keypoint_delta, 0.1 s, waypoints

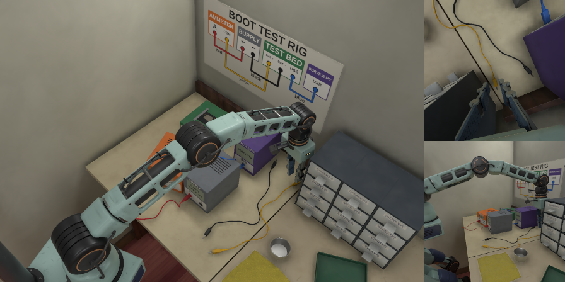R 297 1080 763, 11 99 -3, -53 8 84, 28. Base. Camera 1902, 1 76 64, 100 -1 0

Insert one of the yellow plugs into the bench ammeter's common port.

R504503502501501501501501501 B501500500
